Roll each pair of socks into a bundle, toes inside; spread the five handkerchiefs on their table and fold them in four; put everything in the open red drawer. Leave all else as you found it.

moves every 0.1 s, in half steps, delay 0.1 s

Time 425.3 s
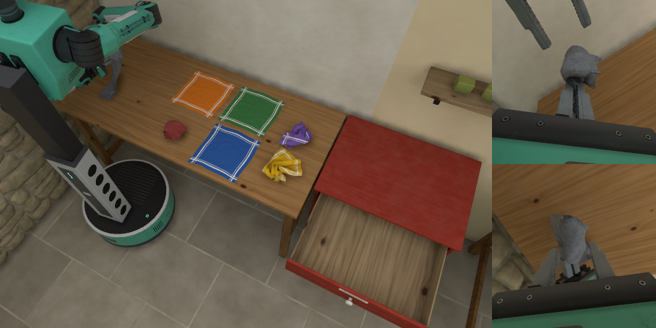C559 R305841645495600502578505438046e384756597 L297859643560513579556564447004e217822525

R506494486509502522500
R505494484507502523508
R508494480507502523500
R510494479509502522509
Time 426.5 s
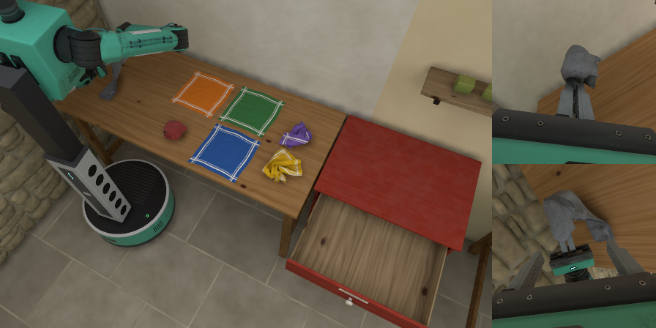C559 R312838632448583521561553441095e416766569 L298859643560513579555564447004e217822525

R509496478505502513500
hold
hold
hold
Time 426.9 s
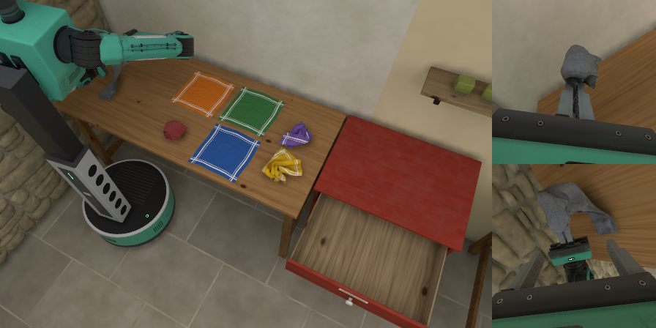C559 R315837626438575525552563442095e421768561 L298859643560513579555565447004e217822525

hold
hold
hold
R498498496
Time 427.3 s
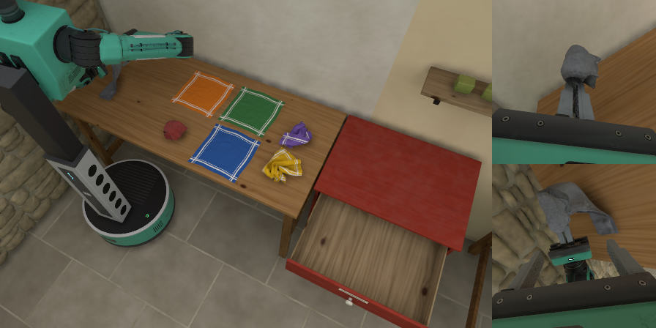C559 R315837626438575525552562442095e421768561 L298859643560513579555564447004e217822525

hold
hold
L489498488507502510500
L480496474515504521500
L477494469520504526500
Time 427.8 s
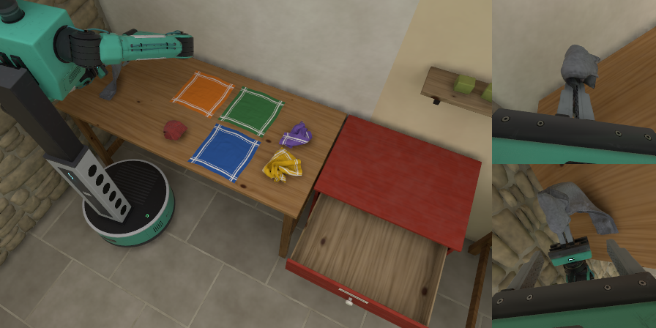C559 R315837626438575525553562442095e421768561 L297859642560514579553567448004e216822524

L476494470520504526500
L476492472520504526500
L476494472520504526500
L478496471520504526500
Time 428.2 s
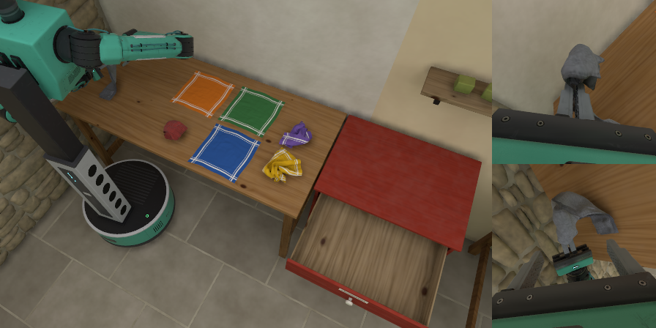C559 R315837626438575525553562442095e421768561 L292858636560514579537583458004e213819518

L479496472524504528500
L486496482537506546500
L495498494553510567500e521496485
L500498500561512579500
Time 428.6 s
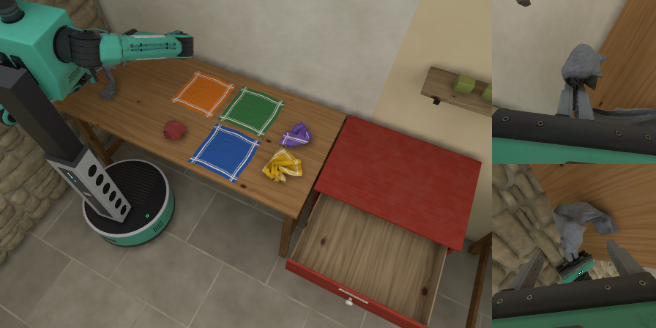C559 R315837626438575525553562442095e421768561 L288858631560514579511596475004e214817511

L500500500561512579500
L497500499559512580500
L498498496560512582500
L498498496562512581500
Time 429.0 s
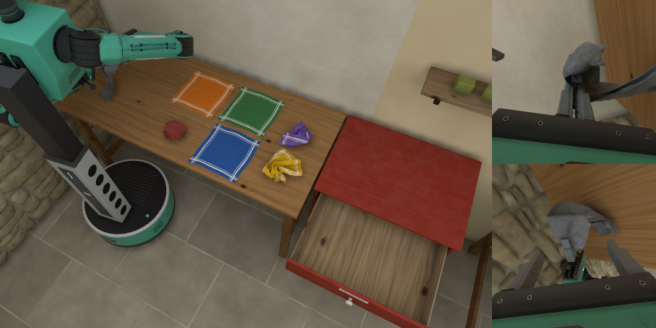C559 R315837626438575525553562442095e421768561 L288858631560514579454586520004e221816508

L498500496561512579500e544496489
L499500498561512579500e519500497
L497498499561512579500e499502503
L497498499561512579500e503500501
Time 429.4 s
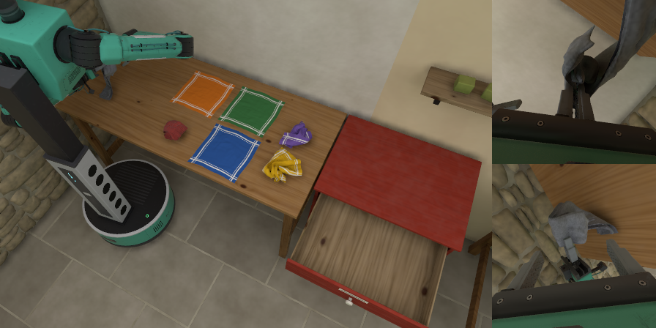C559 R315837626438575525552562442095e421768561 L288858631560514579421528555004e229815505

L497500499562512581500e505500502
L497500499562512581500e499502503
L499498498560514582500e493502504
L499498498560514582500e497502504
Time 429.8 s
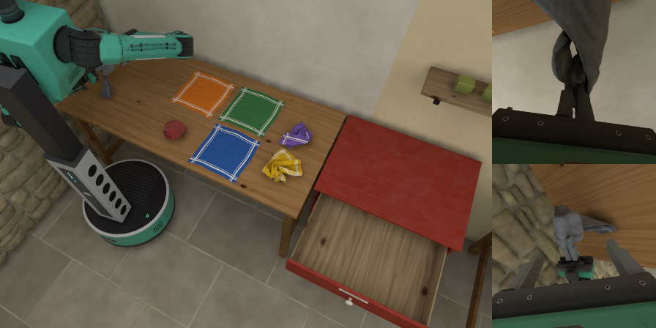C559 R315837626438575525553562442095e421768561 L288858631559514579433455558004e230815505

L497498499562512581500e501500502
L497498499561512579500e499502503
L499498498561512579500e497502504
L499498498562512581500e499502503
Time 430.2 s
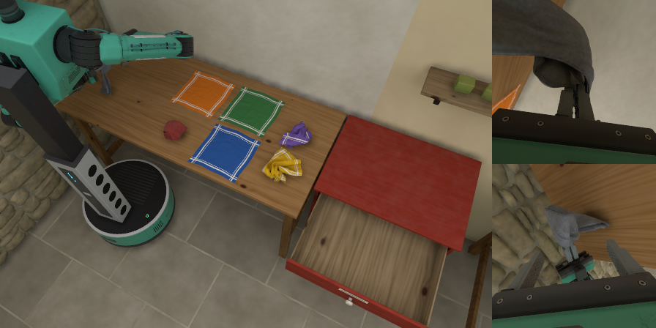C559 R315837626438575525553562442095e421768561 L288857631559514579482406530004e229815505

L499498498557512576500e499500503
L499500498535508547500
hold
hold
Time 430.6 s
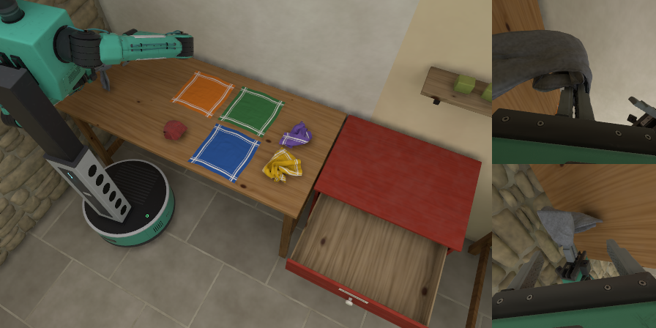C559 R315837626438575525553562442095e421768561 L288857631559514579532406493004e230815505

L497498499501500502500
hold
hold
hold
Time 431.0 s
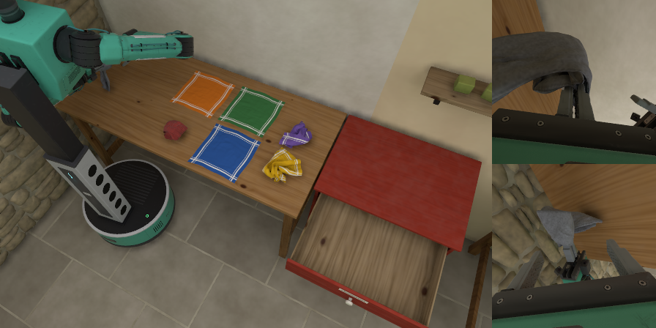C559 R315837626438575525553562442095e421768561 L288857631559514579534406492004e230815505

L499498498
hold
L497498499
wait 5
L496508493503502510500
L495516487504504521500
L494520485503506523500
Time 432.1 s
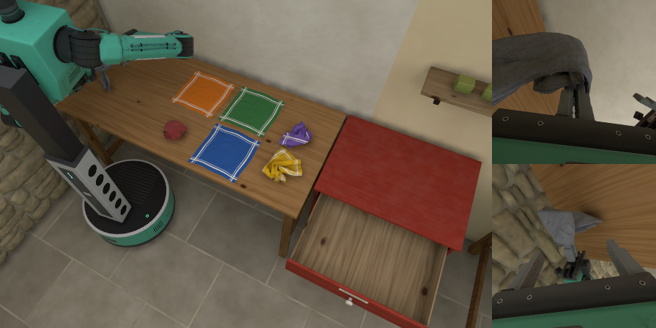C559 R315837626438575525552562442095e421768561 L288859630559516579538408491004e229815505

L494520485503506523500e451504509
L494520485504506525500e448502513
L494520485504506525500e451502514
L495520487502506526500e463500512
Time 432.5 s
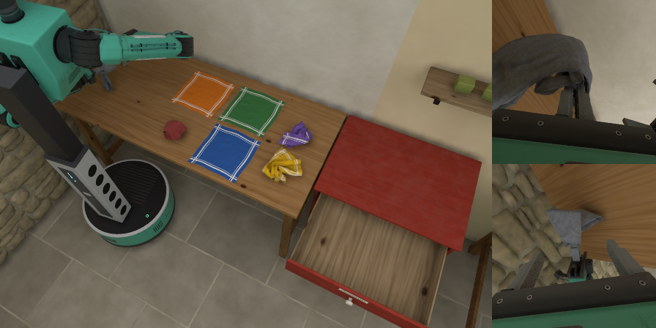C559 R315837626438575525553562442095e421768561 L287863627559526577554417486004e220815506

L495520487502506526500
L494520485504506525500
L494520485507508528500
L497514490524516542500
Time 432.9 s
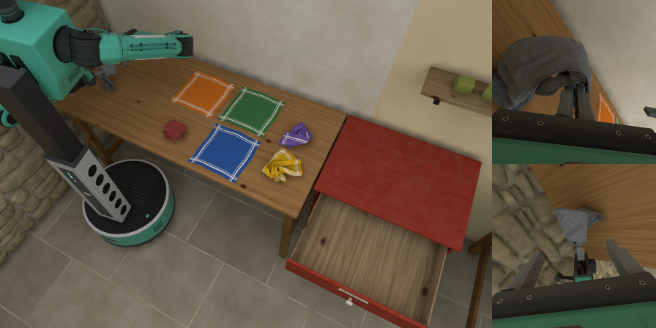C559 R315837626438575525553562442095e421768561 L286868624557535575568429481004e215815506

L498506496542526560500
L497500499550532567500
L497498499553532567500
L497498499553532567500
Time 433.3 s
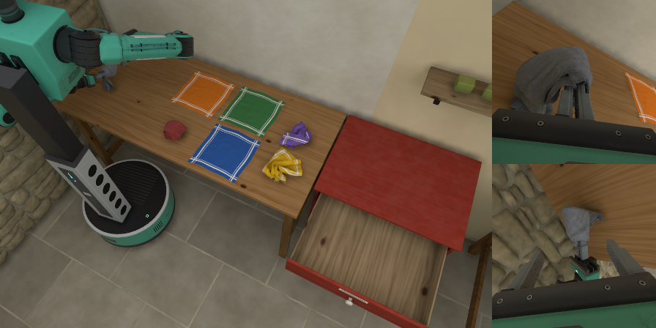C559 R315837626438575525552562442095e421768561 L286869624556537574582467454005e211815509

L499498498551532568500
L501498497551532568500
L501498497553534567500
L499500498553534567500
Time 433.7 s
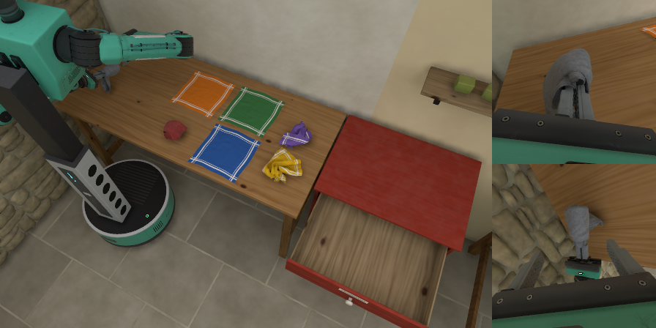C559 R315837626438575525553562442095e421768561 L286869624556537574568530434005e206815511

L497500499548530563500
L499498498529518539500
L499498498509506513500
hold
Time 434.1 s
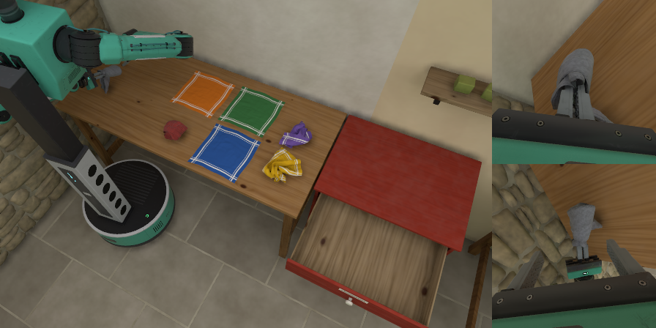C559 R315837626438575525553562442095e421768561 L286869624557537574531574440005e204815513

hold
hold
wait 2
L499498498503500501500
hold
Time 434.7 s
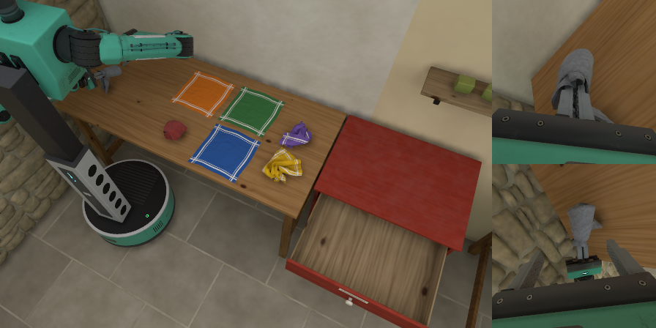C559 R315837626438575525553562442095e421768561 L286869624556537574531574440005e204815513

L499498498500500500500
hold
hold
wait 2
L499500498525516532500
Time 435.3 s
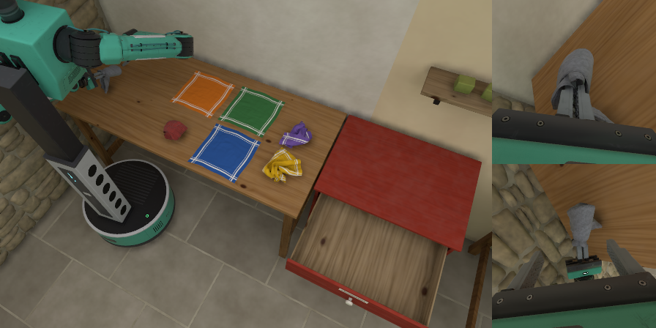C559 R315837626438575525553562442095e421768561 L286869624556537574531574440005e204815513

L499500498549530565500
L497498499556536575500
L497498499556536575500
L497498499558536574500
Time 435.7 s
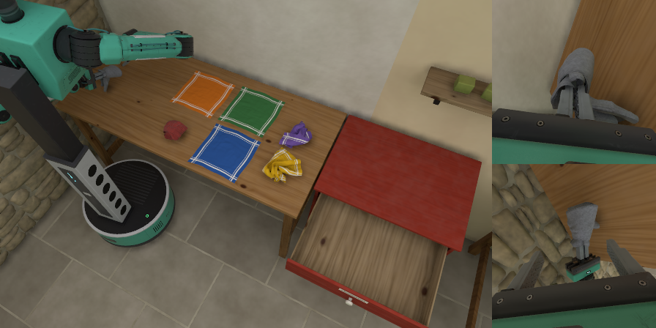C559 R315837626438575525553562442095e421768561 L286869624556537574490592462005e203815514

L499498498559536575500
L499498498556536575500
L499498498556536575500
L499498498556536575500
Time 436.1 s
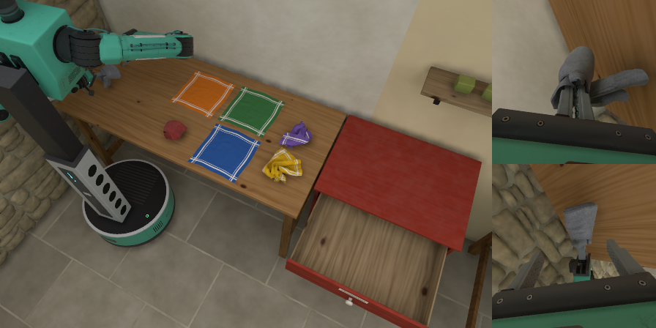C559 R315837626438575525553562442095e421768561 L286869624556537574436576512005e201815515

L500498500556536575500
L500498500556536575500e495502507
L499498498553534569500
L499498498533520544500
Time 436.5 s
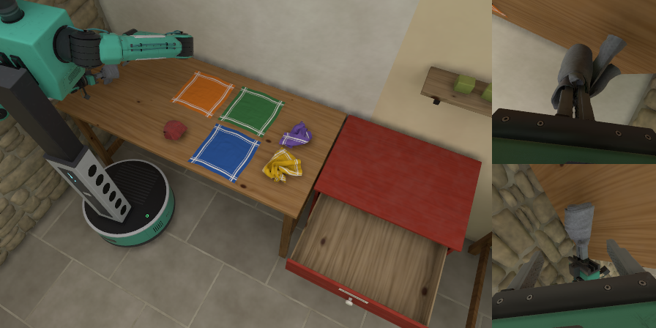C559 R315837626438575525553562442095e421768561 L286869624556537574418517554005e199815517

L499498498
hold
L499498498500500500500
hold
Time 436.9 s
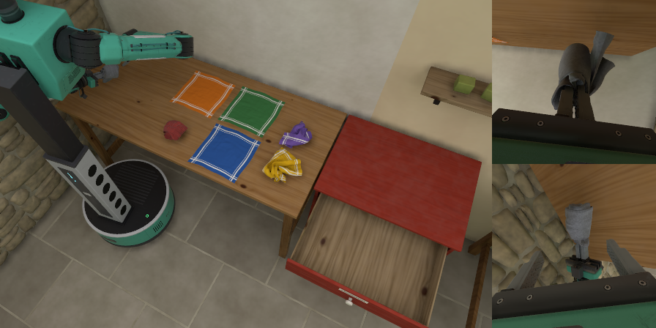C559 R315837626438575525553562442095e421768561 L286869624556537574422493562005e198815517

hold
hold
hold
hold
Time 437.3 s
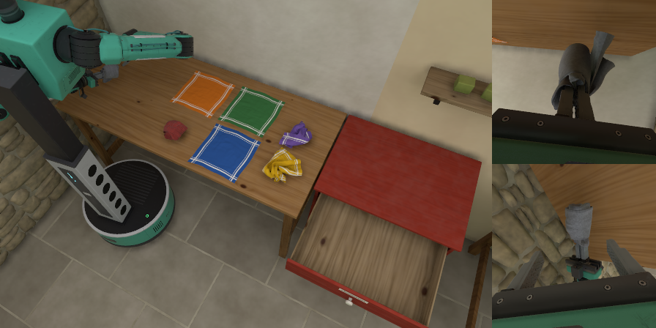C559 R315837626438575525553562442095e421768561 L286869624556537574422493562005e198815517

hold
hold
hold
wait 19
R485514501496498497500
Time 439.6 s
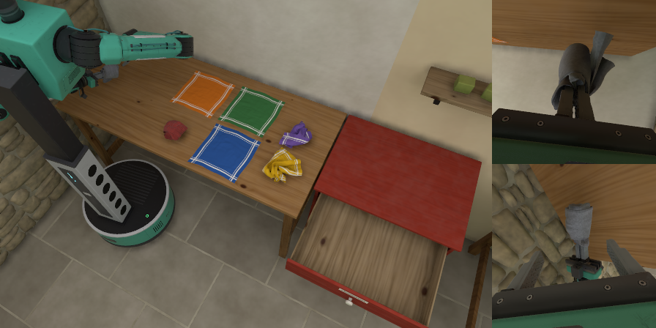C559 R315837626438575525553562442095e421768561 L286869624556537574422493562005e198815517

R473530505491498496500
R468538507488496495500e464510539 L497500499
R470536507488496495500e463508537
R471534506488498495500e461512533
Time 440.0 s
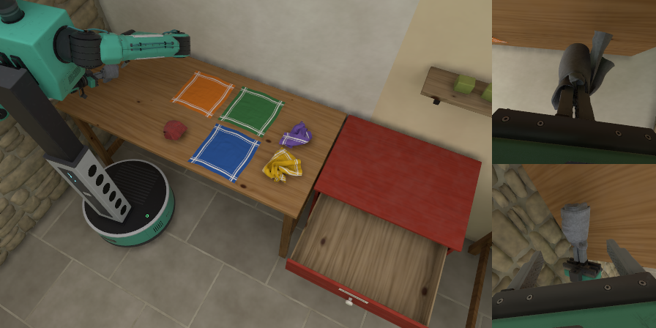C559 R310843627440577519555558440095e416770567 L286869624556537574422493562005e198815517

R471536506488498495497
R471536506488496495500
R471534506488496495500
R471534506489496497500
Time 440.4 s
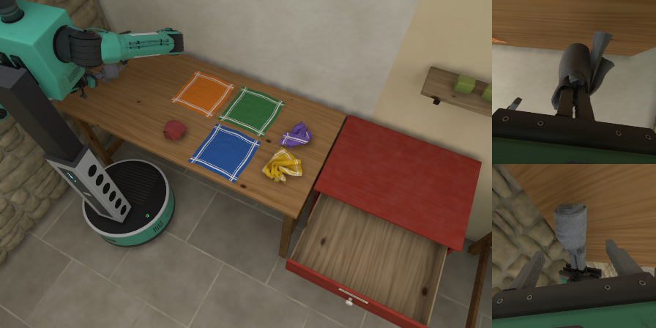C559 R305850629442581512558551437092e407773574 L285869624556537574422493562005e198815517

R471536506489498497500
R471536506488498495500
R474532507490496494500
R484518504494498496500
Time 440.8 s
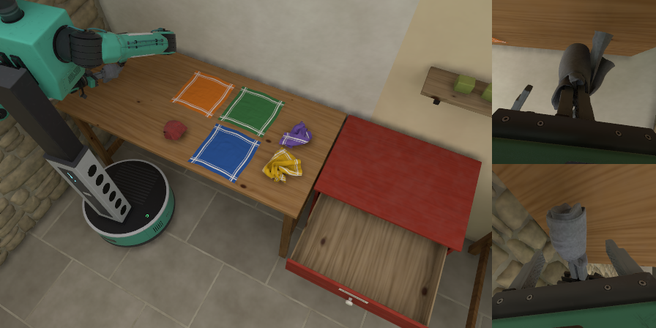C559 R298859631445583502562542433092e397778579 L285869624556537574422493562005e198815517

R495504498
hold
hold
hold
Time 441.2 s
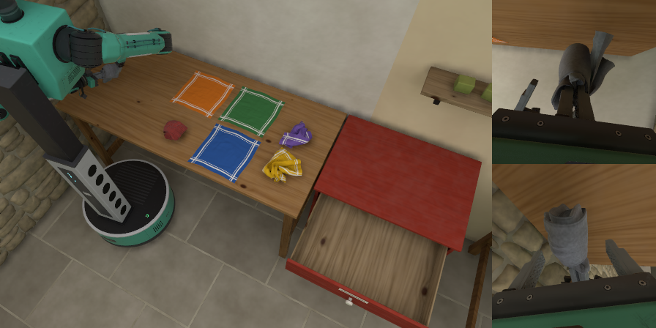C559 R296862632446584499563539433092e393779580 L285869624556537574422493562005e198815517

hold
R500498500
hold
hold
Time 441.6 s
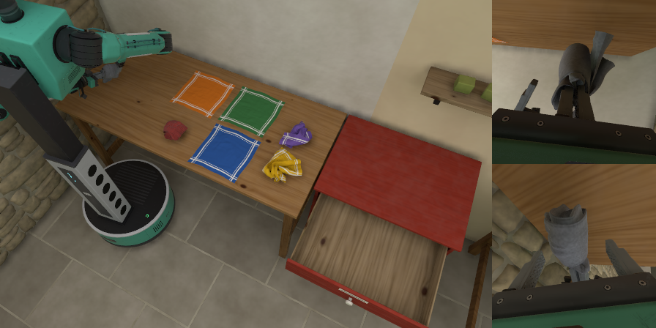C559 R296861632446584499563539433092e393779580 L285869624556537574422493562005e198815517

hold
R490506503500500500503
R481514507500500500504
R477518507
R479520506
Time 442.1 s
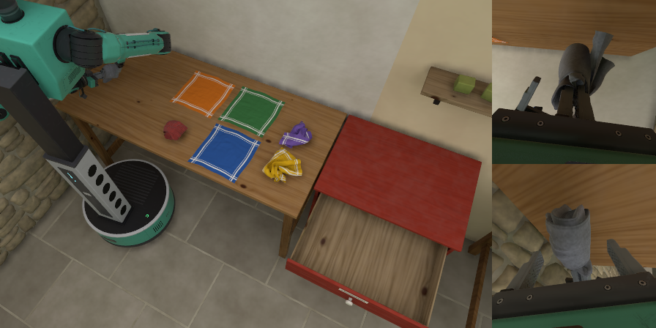C559 R294863633446584499563539433096e391780581 L285869624556537574422493562005e198815517

R478522505
R481526503
R479530499
R479532498
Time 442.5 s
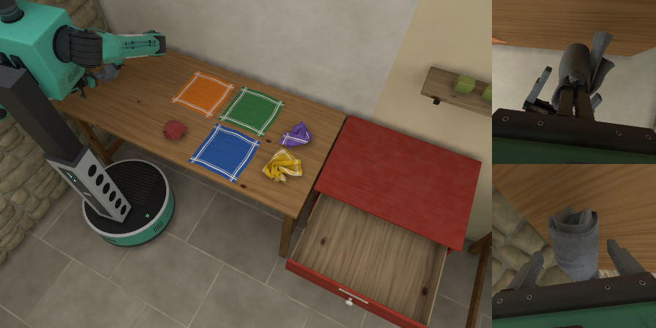C559 R290868634446584499563539433096e385783582 L285869624556537574422493562005e198815517

R477536494
R479536495
R487520496
R496506497
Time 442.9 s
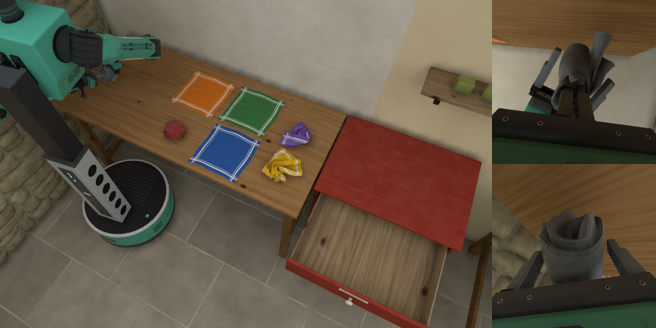C559 R285876634446584498563539433096e377788581 L285869624556537574422493562005e198815517

hold
hold
hold
R501498497
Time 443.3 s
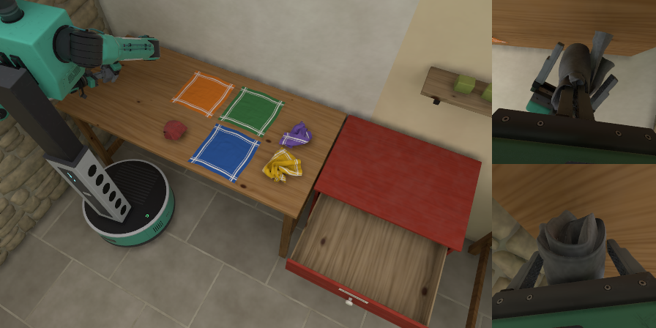C559 R284878634446584499563539433096e377788581 L285869624556537574422493562005e198815517

R501498497500500500496
hold
hold
R501498497502500499496
hold
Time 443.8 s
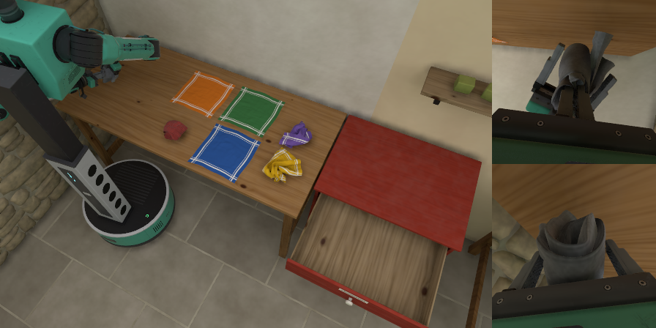C559 R284878634446584499563539433088e377788581 L285869624556537574422493562005e198815517

R501498497500500500496
hold
hold
R499498498500500500496
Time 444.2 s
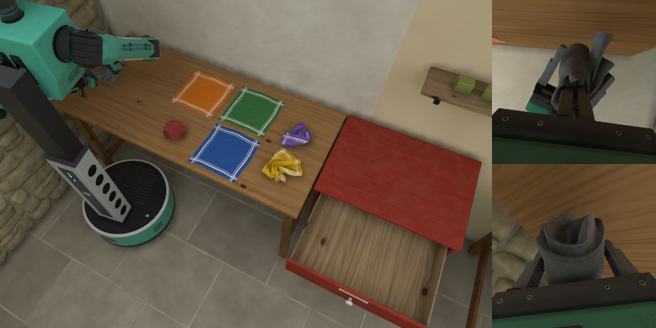C559 R284878634446584499563539433084e377788581 L285869624556537574422493562005e198815517

hold
R501498497500500500496
R501498497
R501498497501500502496
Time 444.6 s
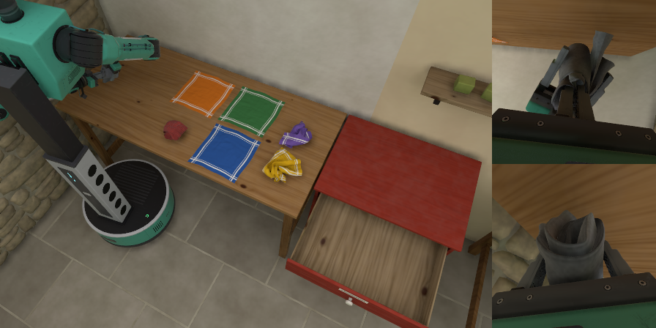C559 R284878634446584499563539433076e377788581 L285869624556537574422493562005e198815517

hold
R501498497500500500496
hold
R499498498500500500496
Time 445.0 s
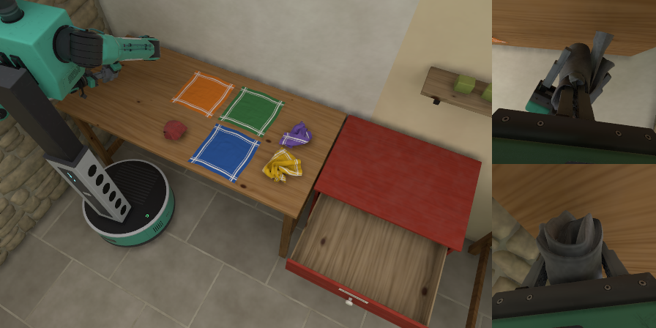C559 R284877634446584499563539433068e377789581 L285869624556537574422493562005e198815517

hold
R501498497500500500496
hold
R501498497502500499496
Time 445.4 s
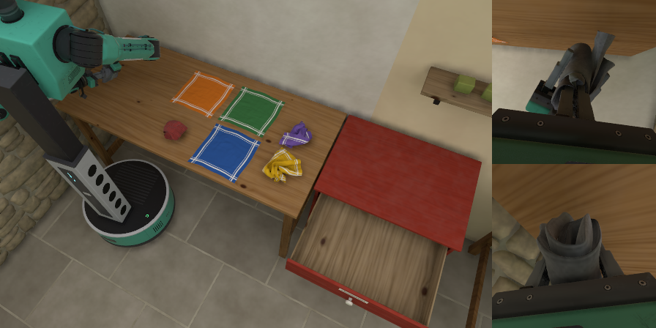C559 R284878634446584499563539433060e377789581 L285869624556537574422493562005e198815517

hold
R499498498500500500497
hold
hold
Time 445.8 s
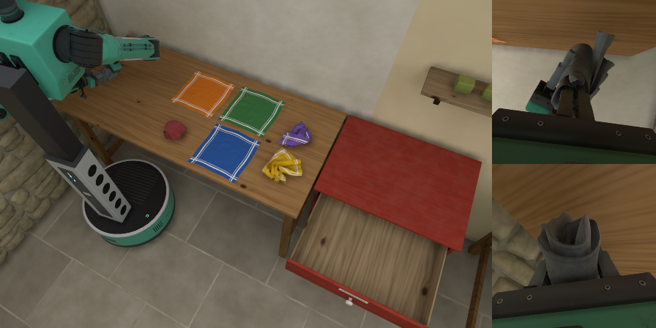C559 R284878634446584499563539433053e377788581 L285869624556537574422493562005e198815517

R501498497500500500496
hold
R501498497500500500496
hold
